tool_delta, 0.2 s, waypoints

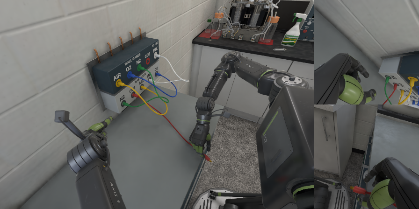R 198 663 408, 29 92 -26, -66 0 -75, 17, tips 15 25 124, 15 69 125, 7 44 74, -10 40 66, -22 39 59. L -197 409 379, 28 27 92, 80 -60 -7, 17, tips 15 -24 124, 15 -69 125, 7 -43 74, -10 -40 66, -21 -39 59. Base. Camera 694, -3 66 75, 100 4 0

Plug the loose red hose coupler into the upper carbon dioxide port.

R501500513498505504499t500500500i500500500m500500500r500500500l500500500 L500500500t500500500i499500500m500500500r500500499l500500500 B500500500
